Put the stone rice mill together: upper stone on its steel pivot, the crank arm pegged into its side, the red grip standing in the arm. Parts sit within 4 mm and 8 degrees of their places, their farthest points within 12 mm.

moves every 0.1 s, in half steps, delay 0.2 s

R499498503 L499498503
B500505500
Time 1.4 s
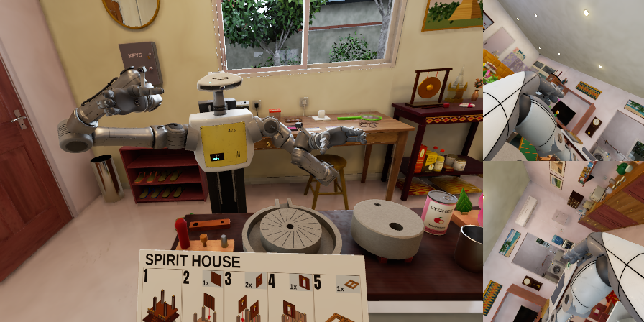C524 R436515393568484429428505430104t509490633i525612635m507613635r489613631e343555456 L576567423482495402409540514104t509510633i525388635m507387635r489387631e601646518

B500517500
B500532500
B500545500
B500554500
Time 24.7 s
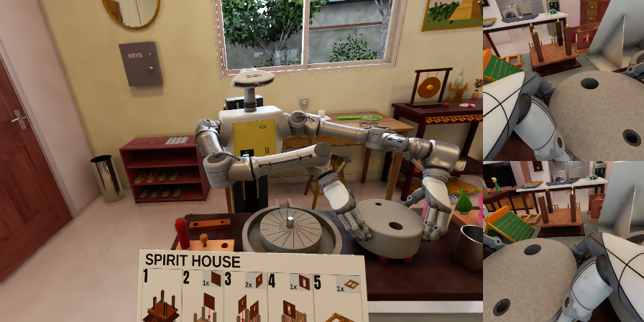C524 R588624396561577484474500403104t507477628i518620631m504613635r489607631e476586428 L621624392453588505508499600104t508514631i516380631m504389635r489394631e653596502

R524472505 L463476505497504499500t502454504
R524460505 L463464505t502454504
R522448506 L464452507t502454504
R519446509 L465450509t502454504
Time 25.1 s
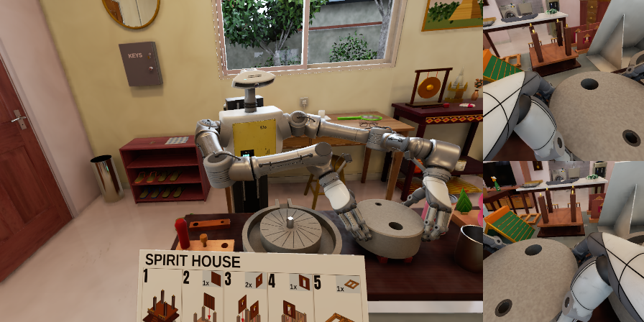C524 R589623395561577484474500403104t507476627i516622630m503615635r489607631e476584428 L621622391453588505508499600104t508514631i516380631m503389635r489394631e653595502

R520458511 L463462509t502454504
L464476507t502454504
Lt502454504
L465484504t502454504
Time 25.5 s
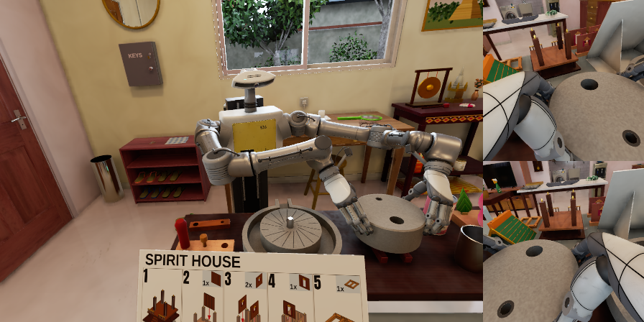C524 R589618396562577484475500403104t507476627i516622630m503615635r489607631e476582428 L621618392453588505508499600104t508514631i516380631m503389635r489394631e653593501

R520476507 L464480507t502454504
R520466507498498501500 L458470509496502502500t502454504
R522456506498496501500 L456462510496500502500t502454504
R521448504499494498500 L456452510496500502500t502454504
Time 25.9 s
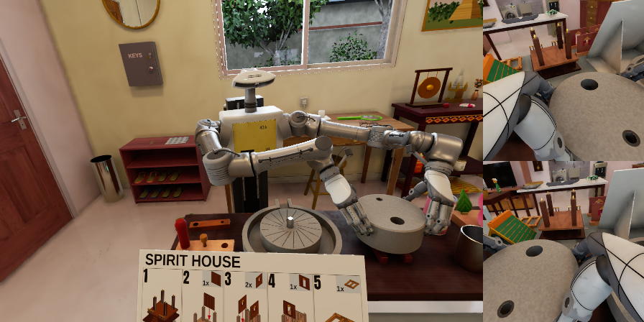C524 R589618395561577484475500403104t507476627i516622630m503615635r489607631e476581428 L621617391453588505508499600104t508514631i516380631m503389635r489394631e653592502

R519444505499494498500 L454448509498498501500t502454504
R519440505498494501500 L454446509498498501500t502454504
R519442505500494500500 L456446510496498502500t502454504
R522448506500496500500 L458452509t502454504
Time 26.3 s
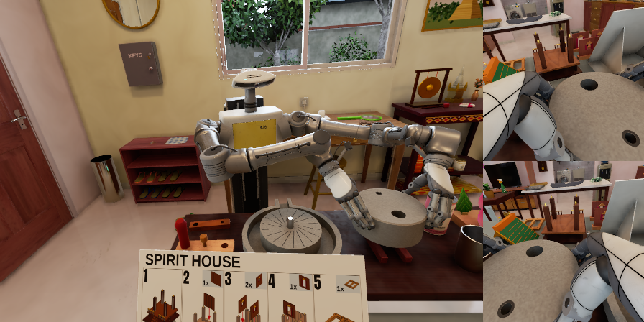C524 R588609395562578487480500402104t507476627i516622630m503615635r489607631e474577427 L620609392452588503504499600104t508514631i515380631m503389635r489394631e654589502

R523456508498496501500 L457462507497500499500t502454503
L459472507t502454503
R524476509499500498500 L459478507t502454503
R524480511 Lt502454504
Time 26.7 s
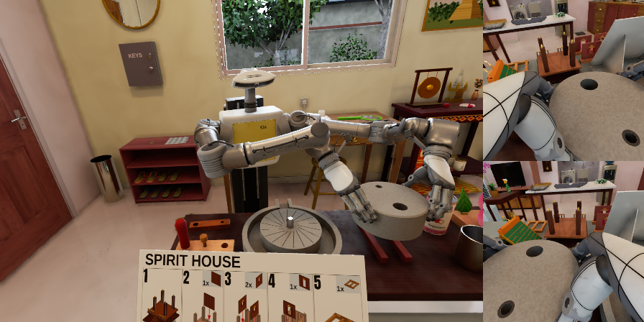C524 R587605394561578489482500402104t507476627i516622630m503615635r489607631e473574427 L619606392452588502501499600104t508514631i515380631m503389635r489394631e654587502

Lt502454503
R522478510 L457480507t502454503
R513470510498496501500 L451474508496500500500t502454504
R501462506498492501500 L440466508496496502500t502454503
R487456506499490498500e488496498 L426458510496492502500t502454504
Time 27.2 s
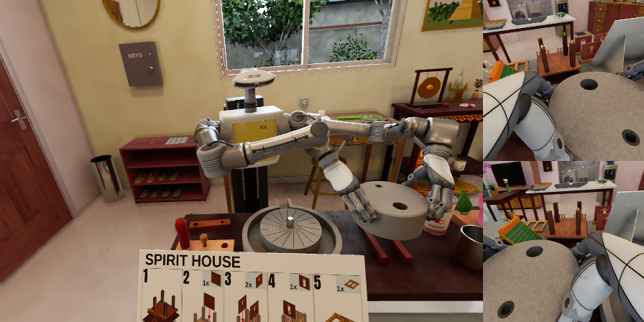C524 R586605394561578489483500401104t507476627i516622630m503615635r489607631e472574427 L619605393451587501500499600104t508514631i515380631m503389635r489394631e654587503

R477452503499486498500e477498497 L416454512496490500500t502454504
R471454504498482501500 L410454513496488500500t502454504
R468456503498482501500 L405458512496486500500t502454504
R467458503499480498500 L403462513496484502500t502454504e488488472
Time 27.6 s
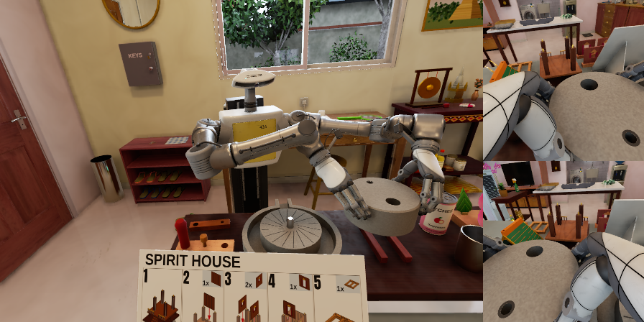C524 R576599392562579496494500400104t507476627i516622630m503615635r489607631e461574425 L608599394451587495489499599104t508514631i515380631m503389635r489394631e655586503

R463464505499478498500 L397466514496482502500t502454504
R459466507498478501500 L394468513496482500500t502454504
R457468507497478499500 L393468514497482499500t502454504
R458474509499478498500 L393474514498482501500t502454504m503511501
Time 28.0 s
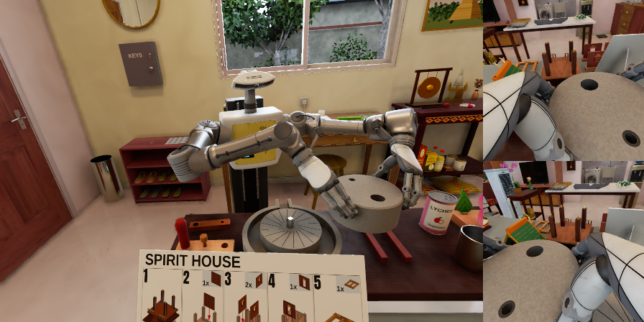C524 R564596390561579503506500400104t507476627i516623630m502616635r489607631e446575425 L596597395452587489477500597104t508515631i516380631m503389635r489394631e654584501

R458476509499476498500 L392478512498482501500t502454504
R458480509497476499500 L391480510497482499500t502454504
R459482511497476499500 L393480509497482499500t502454504
R458480514497476499500 L393480509497482499500t502454504
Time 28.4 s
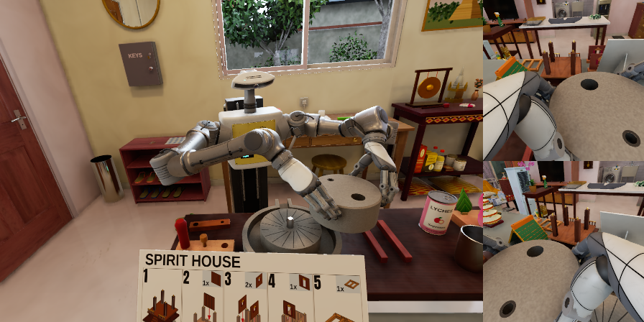C524 R548595387560579514522500403104t507476627i515623630m502617635r489607631e432579427 L578596397454587481461500592104t508515631i516380631m503389635r489394631e650585494

R458480514497476499500 L395480508497482499500t502454504
R459480516497476499500 L395480508498482501500t502453504
R459482516499476498500 L397482507498480501500t502454504
R459482516497474499500 L397482507497480499500t502453504
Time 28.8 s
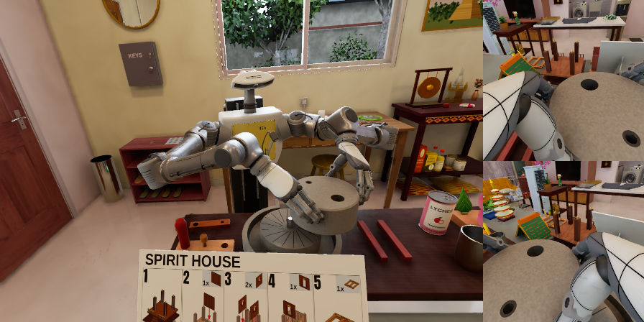C524 R534595384557579522536500407104t507476627i515624629m502617635r489607631e421584430 L562596399457587474448500585104t508515631i516380631m503389635r489394631e641586482

R461482517497476499500 L399482504499480498500t502453504
R466482517497478499500 L408482503500482500500t502453504
R476482519497478499500 L418480502498484501500t502453504e426476440
R488482523497482499500 L434480502498488501500t502453504e441460454
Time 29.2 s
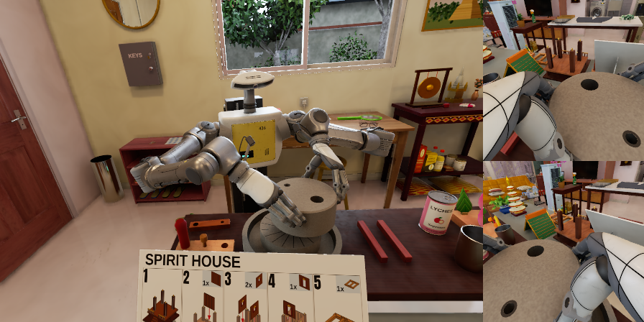C524 R522595382555578530547500412104t507477628i515624629m502618634r489607631e413588433 L548596401461587469438500578104t508515631i516381631m503389635r489394631e628586469

R500480526497486499500 L450480500499492498500t502453504e456456464
R513484529 L466482497t502454504e470468476
Lt502453504e478484483
L484480494498500501500t502453504
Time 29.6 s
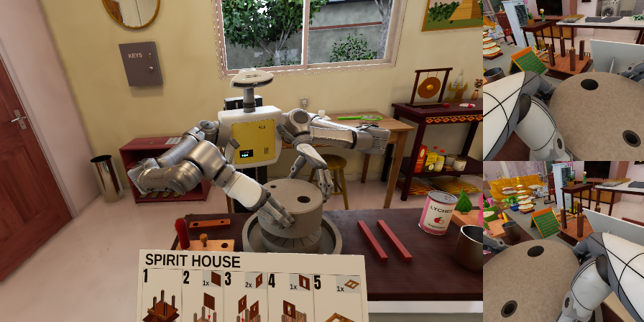C524 R516596382553578534553501415104t507477628i515624629m502618634r489607631e411589434 L541597402464587467433500574104t508515631i516381631m503389635r489394631e622580464

R528480529 Lt502453504
R527480528496492500500 L481480495498498501500t502453504
R526478526496486500500 L478478499498492501500t502453504e475480482
R530478524497478499500 L475478502498484501500t502454504e469466479
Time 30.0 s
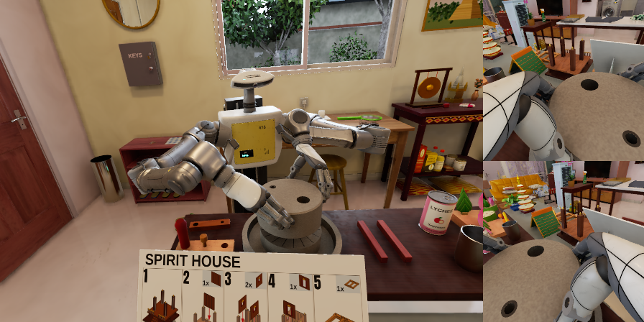C524 R516596381552578534554501416104t507477628i515624629m502618634r489607631e411589434 L541596402464587466432500573104t508515631i516381631m503389635r489394631e622580464

R533476521498470501500 L474476505499474503500t502454504e454450474
R537476519496462502500 L470476506501468502500t502453504e448446470
R538478523496462500500e584522473 L472478506500466500500t502453504e442440471
R531480526496474500500e583544480 L473478503500468500500t502453504e444436476
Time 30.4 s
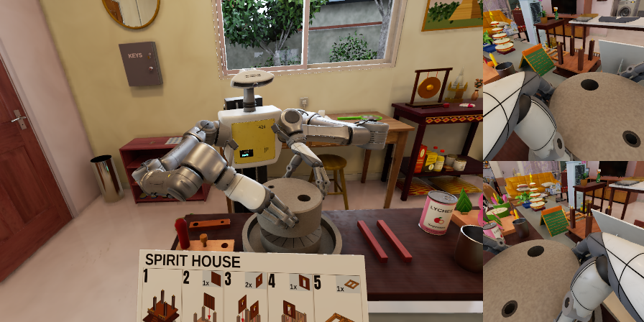C524 R518595380545578542567502426104t507477628i515625629m502618634r489607631e419590431 L539596404469587461421499562104t508515631i516381631m503389635r489394631e617573461

Re554534490 L478478499498476501500t502453504e453448483
Lt502453504
Lt502453504
R522484532496498500500 Lt502453504
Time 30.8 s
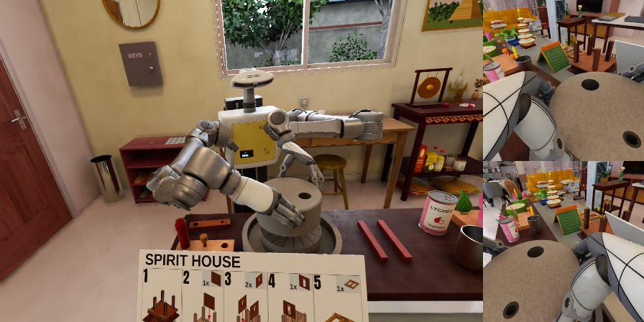C524 R519594380541578547574502433104t507476627i516625629m502619634r489607631e429596429 L537596406475587457413500550104t508515631i517381632m504390635r489394631e612564459

Lt502453504
Lt502454504
R521486534496502500500 L493480488500498500500t502454504
R523486538496508500500 L501480487501504502500t502454504e502482506
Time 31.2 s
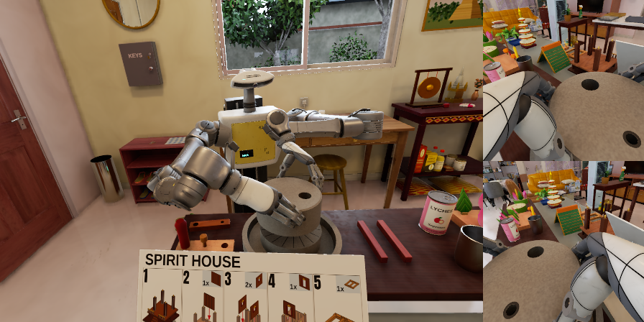C524 R519594379541578548574502433104t507476627i516625629m502619634r489607631e429596429 L537596406475587457413500550104t508515631i517381632m504390635r489394631e612564459

R526490539497512499500 L507482486501510502500t502453504e517476514
R528490540497514499500 L510482487501512502500t502454504e520482515
R527500536496512500500 L505492487501508502500t502454504e510490509
R523510534 L494504487t502454504
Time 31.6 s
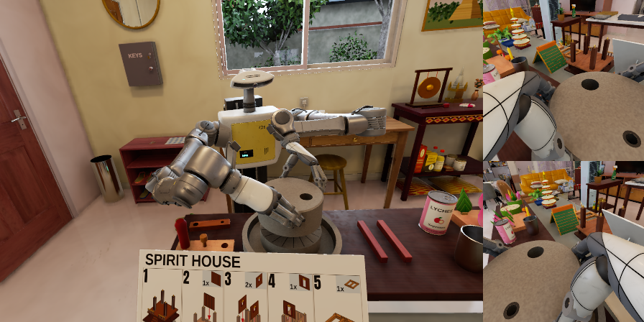C524 R520596381545577544567503426104t507476627i516625629m502619634r489607631e426597430 L541597405471587461419499558104t508515631i517381632m504390635r489394631e618561463

R520520531 L486514488t502454504
R519522529 L484518487t502454504
R521520528 L486514488t502454504
R522514530 L487508490t502454504
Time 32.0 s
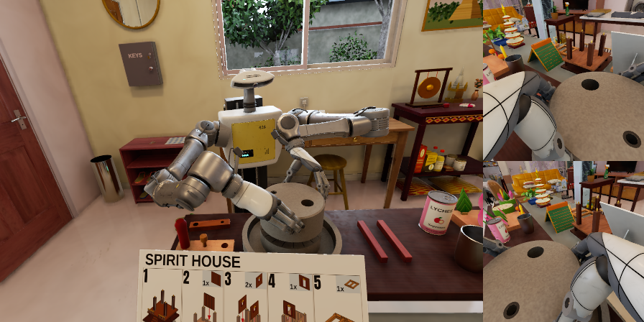C524 R520603381546577544566503425104t507476627i516625629m502619634r489607631e424601432 L541604405470587462420498559104t508515631i517381632m504390635r489394631e620565464

R522508530 L487504490498496501500t502454504
R522508530 L487502490t502454504
R522510530 L488504488t502454504
R522510525 Lt502454504
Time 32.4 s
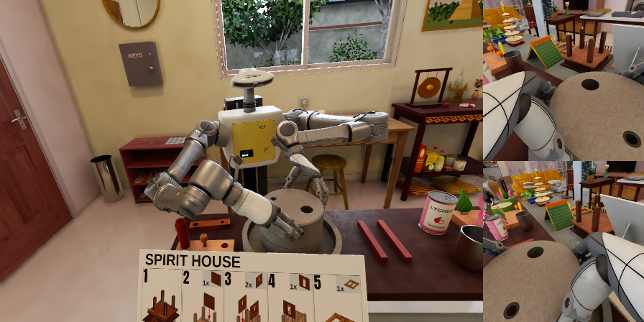C524 R520606382547577543566502425104t507476627i517625629m503619634r489607631e423604432 L541607406470587461419499559104t508515631i517381632m504390635r489394631e620568463

Lt502454504
Lt502453504
Rt501520507i505483507m503491501 Lt502457504i504526507
R516508517t501509504i503492504m501496501 L494502492t500479505i503513505m501505501
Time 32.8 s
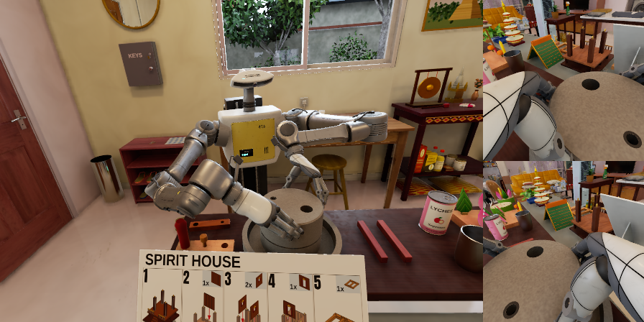C524 R520606382547578542565502424104t507476627i517625629m503619634r489607631e423604432 L541607406470587461419499559104t508515631i518381632m504390635r489394631e620568463

R506508504t500499500i500499500m500500501 L507502506t500501500i500501500m500500501
R492502491i500500501m500500501 L520496522i499500500m500499500r500499500
R475490476t500501500 L530482535i499499499e527486521
R468466470498500501500 L534464540500502500500i501497499m500497499r500496500e540474533
R467450473497504503500t501508503i505492504m503493500 L534452540497508503500t500498501i503501501m501498500r500494500e549474544
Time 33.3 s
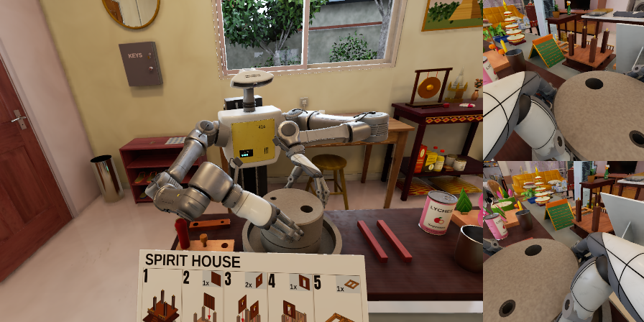C524 R518607380546578543566502425104t507477628i518625629m503620635r489607631e423604432 L544607408470587461419498558104t508515631i518383632m504390636r489393631e624568466

R457456492495510509500t503520506i507484506m503489500r500496500 L541454530493518509500t500496502i505503502m502499500e569490564
R441478521493520514500t503521506i506483505m502488501r500493500 L557466521490526513500i505504502e589508590
R428504546492524517500t503517503i503488501m501489501r500490500 L566476517487530516500t500497501i503504502m501500500e599518614
R425522563493524518500t502512501i501495499m500490501r500490500 L570480516486532517500i502501501
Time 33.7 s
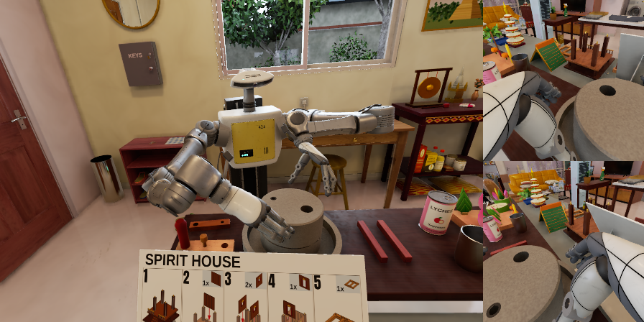C524 R508599376545582537560503420097t509494633i524606637m506609635r489603631e417597433 L554598415460583461426497568104t509512632i523386634m506388635r489387631e638565480

R428530570493524518500t502510500i500497498m500490500r500490500 L571480513486532517500
R430534571493524518500t501509500i500496499m500489500r500490500 L572480510486532517500
R430536571495522518500t501509500i500493500m500489500r500495500 L570482511486530517500
R430538571495522518500t502509500i500491500m500489500r500495500 L568484510486530517500
